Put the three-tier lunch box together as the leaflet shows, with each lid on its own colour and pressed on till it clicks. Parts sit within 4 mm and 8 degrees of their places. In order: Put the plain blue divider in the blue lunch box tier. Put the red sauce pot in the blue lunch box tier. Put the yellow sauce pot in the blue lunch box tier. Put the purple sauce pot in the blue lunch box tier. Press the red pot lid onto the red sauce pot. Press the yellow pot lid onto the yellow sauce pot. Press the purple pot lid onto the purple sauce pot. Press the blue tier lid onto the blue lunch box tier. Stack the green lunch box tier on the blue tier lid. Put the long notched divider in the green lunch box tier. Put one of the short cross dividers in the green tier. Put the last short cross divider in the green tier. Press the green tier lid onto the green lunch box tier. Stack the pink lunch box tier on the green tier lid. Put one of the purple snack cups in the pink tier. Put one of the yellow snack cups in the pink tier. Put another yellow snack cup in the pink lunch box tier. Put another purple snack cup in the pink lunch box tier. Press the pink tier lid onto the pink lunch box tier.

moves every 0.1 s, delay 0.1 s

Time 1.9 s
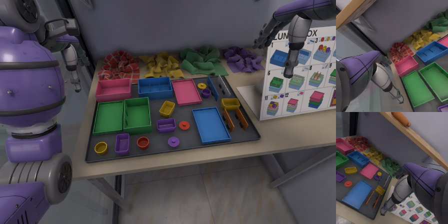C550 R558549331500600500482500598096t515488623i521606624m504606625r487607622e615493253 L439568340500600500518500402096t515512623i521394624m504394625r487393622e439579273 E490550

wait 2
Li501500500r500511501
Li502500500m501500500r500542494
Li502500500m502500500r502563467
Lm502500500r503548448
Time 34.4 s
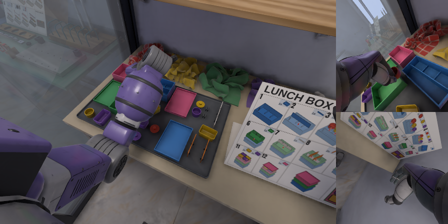C554 R580572247490555417568564535046t515516624i521578625m504578625r488579622e595477230 L474617374491599507575511435000t515462625i517450625m507455563r490457556e463594290 E524554

L524504540501493500500e529468534
L520508532501495499500e522471526
L514512522501496500500e516477518
L508511513e509485510
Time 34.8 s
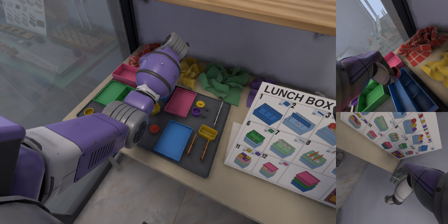C554 R580572247490555417568564535046t515516624i521578625m504578625r488579622e595477230 L483620388490599507581512442000t515462625i517450625m507455563r490457556e474580302 E524554

L502506505
L500502501501500499500
hold
L500501500
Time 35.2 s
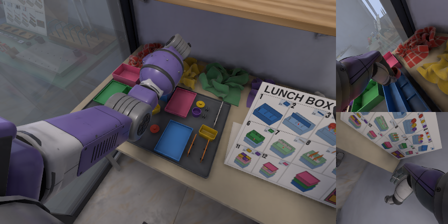C554 R580572247490555417568564535046t515516624i521578625m504578625r488579622e595477230 L484622390491599508581512443000t515462625i517450625m507455563r490457556e475579303 E524554

L499501500499500499500t504485495i501509497
L498501499497500496500
L498501498496500494500
L498502498496500495500
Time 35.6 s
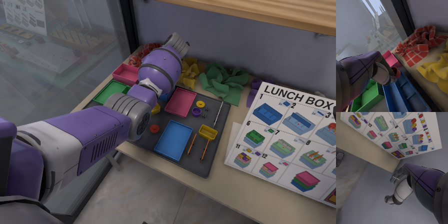C554 R580572247490555417568564535046t515516624i521578625m504578625r488579622e595477230 L483622389496600504582506443000t516461625i517449625m507455563r490457556e474579303 E524554

L498504499497500496500
L499507500
L500510501
L500511502
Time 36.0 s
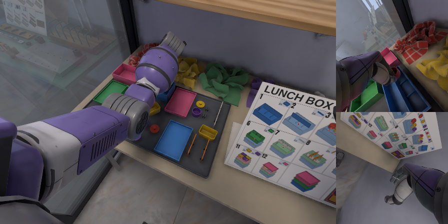C554 R580572247490555417568564535046t515516624i521578625m504578625r488579622e595477230 L483625389499600501582501443000t516461625i517449625m507455563r490457556e474579304 E524554

L500514501
L499518501
L500517500
L501513499
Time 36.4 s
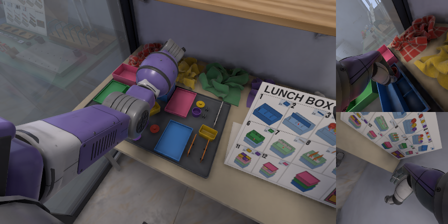C554 R580572247490555417568564535046t515516624i521578625m504578625r488579622e595477230 L483632389499600501582501443000t516461625i517449625m507455563r490457556e474579304 E524554

L502508499
hold
L500500500
Lt502485494
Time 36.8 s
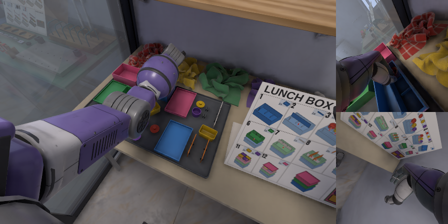C554 R580572247490555417568564535046t515516624i521578625m504578625r488579622e595477230 L483634389499600501582501442000t516461625i517449625m507455563r490457556e474579304 E524554

hold
Lt501492497i501505498
Lt500501500i500501500
Lt500501500i500499500
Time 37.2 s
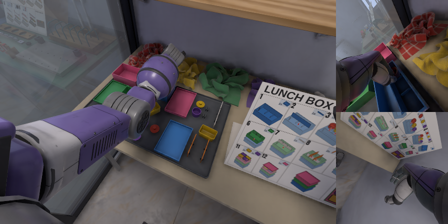C554 R580572247490555417568564535046t515516624i521578625m504578625r488579622e595477230 L483634389499600501582501442000t516463625i517449625m507455563r490457556e474579304 E524554

Lt501501500i500498501
Lt501501500i500497501
Lt500502500i499496501
Lt500506500i499491500m500501504r500502504
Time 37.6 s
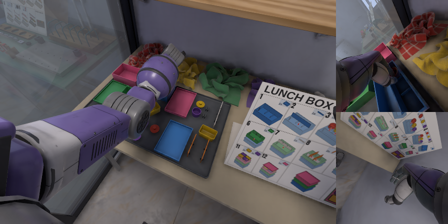C554 R580572247490555417568564535046t515516624i521578625m504578625r488579622e595477230 L483634389499600501582501443000t516465625i517446626m507455563r490457556e474579304 E524554

Lt500504500m500500506r500501505
Lt499501500i499494499m500501504r500501505
Lm500500502r500501505
Lm500502504r500501505
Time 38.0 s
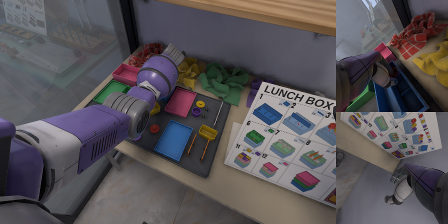C554 R580572247490555417568564535046t515516624i521578625m504578625r488579622e595477230 L483634389499600501582501443006t515468625i515439625m507456568r490459562e474579304 E524554

Lr500501504
Lm500501504
hold
hold
L500491500m499499501
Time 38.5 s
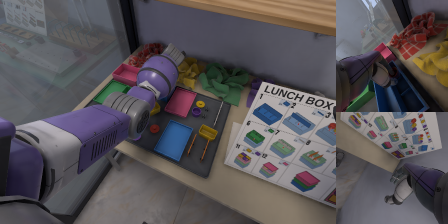C554 R580572247490555417568564535046t515516624i521578625m504578625r488579622e595477230 L483634389499600501582501443005t515468625i515439625m507457573r490460566e474579304 E524554

L499481500
L493477496
L487479491500502501500
L480487486500504501500
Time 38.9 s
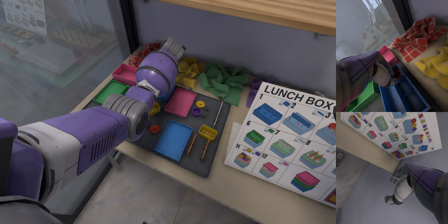C554 R580572247490555417568564535046t515516624i521578625m504578625r488579622e595477230 L481626388499600502582502442005t515468625i515439625m506456574r490460566e472582302 E524554

L475492482500504501500t500502500i500498500
L467496477501505501500e466525478
L462497473501506501500e455524475
L459499471500507501500e459522471
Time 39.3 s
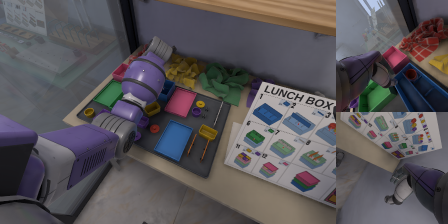C554 R580572247490555417568564535046t515516624i521578625m504578625r488579622e595477230 L468622379498600503577504436008t515469625i516437625m506456574r490460566e457593292 E524554

L459500471500507501500e465519468
L458501471501507501500
L458502471501507501500
L458503471500507501500
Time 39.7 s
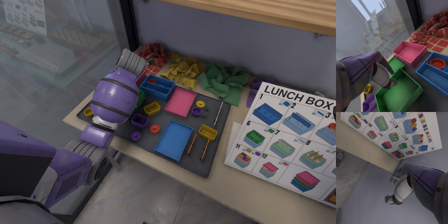C554 R580572247490555417568564535046t515516624i521578625m504578625r488579622e595477230 L450622366497600505569506428008t515470625i516437625m506456574r490460566e441600277 E524554

L459503471500507501500
L459504471501507501500
L459506472501507501500
L465507476501506501500
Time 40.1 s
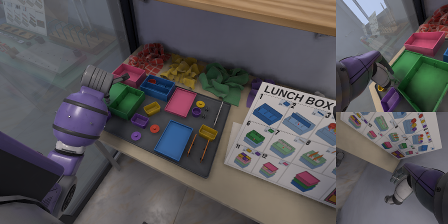C554 R580572247490555417568564535046t515516624i521578625m504578625r488579622e595477230 L431624354496600507561508421008t515470625i516437625m506456574r490460566e425601260 E524554

L470508479501505501500e476493468
L477511484501503501500e482493474
L486512490500502500500
L493509495500501500500
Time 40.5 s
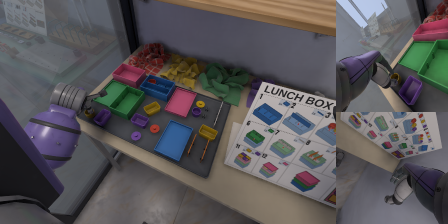C554 R580572247490555417568564535046t515516624i521578625m504578625r488579622e595477230 L419628346496600509555510417008t515470625i516437625m506456574r490460566e417598248 E524554

hold
hold
hold
L500506500
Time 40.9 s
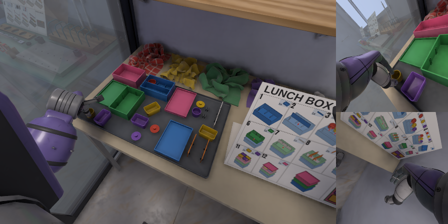C554 R580572247490555417568564535046t515516624i521578625m504578625r488579622e595477230 L418630345496600509555510417008t515470625i516437625m506456574r490460566e417598248 E524554

L500512500
L500513499
L500512499
L500507500
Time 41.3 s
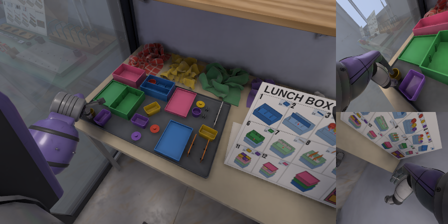C554 R580572247490555417568564535046t515516624i521578625m504578625r488579622e595477230 L418634345496600509555510417008t515470625i516437625m506456574r490460566e418599246 E524554

hold
hold
Lt500495500i500503500
L500500500t500493500i500505500
